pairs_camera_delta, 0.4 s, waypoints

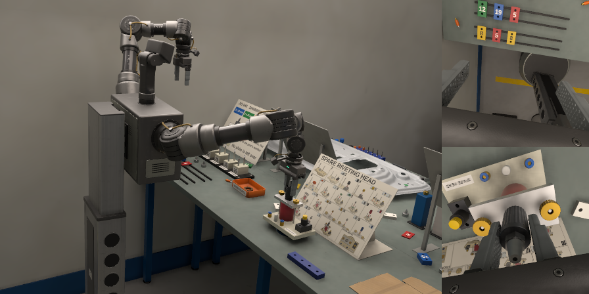R 278 177 2050, -7 95 32, -49 -31 81, 33. L -193 -328 2508, -7 95 32, 47 31 -82, 110. Base. Camera 961, 7 -95 -32

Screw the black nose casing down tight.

R: position x=+0 y=-6 z=-2 rotation rx=-0.1 ry=+0.8 rz=+0.3 grip=+19 | L: position x=+0 y=+0 z=+0 | base forward=+0 left=+0 turn_left=+0.0
